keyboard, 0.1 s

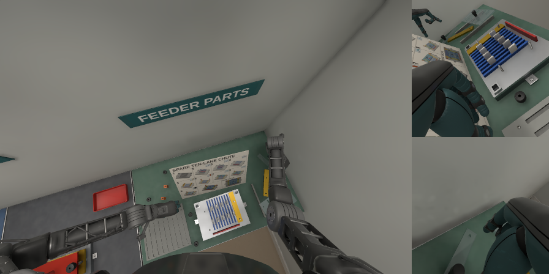R 440 891 171, 1 100 0, 68 -1 -73, 71, tips 15 -12 123, 15 103 124, 6 44 74, -10 40 66. L -179 855 -84, 0 100 0, -98 0 -21, 13, tips 15 -33 124, 21 -61 125, 4 -60 125, -13 -61 122. Base. Head 0 69. Camera 992, 0 93 36, 100 0 0

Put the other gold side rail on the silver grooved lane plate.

R> a2 s4 q2 l1 x20 thumb 0 9 0 index 0 -7 1 L> x1
